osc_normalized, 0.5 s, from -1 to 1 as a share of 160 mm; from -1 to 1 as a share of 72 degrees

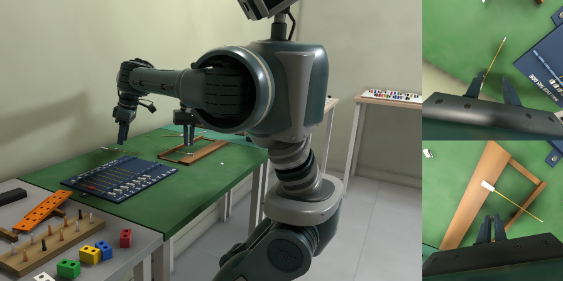R 400 -178 41, 0 0 -100, 71 71 0, 9. L 592 -36 52, 17 10 -98, -48 88 0, 40. Base. Camera -275 868 446, 46 -83 -30, -87 -49 4

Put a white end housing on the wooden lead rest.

[0.000, 0.000, 0.000, 0.000, 0.000, 0.000, 1.00, 0.040, -0.055, -0.001, 0.004, -0.009, -0.130, 0.27, 0.000, 0.000, 0.000]
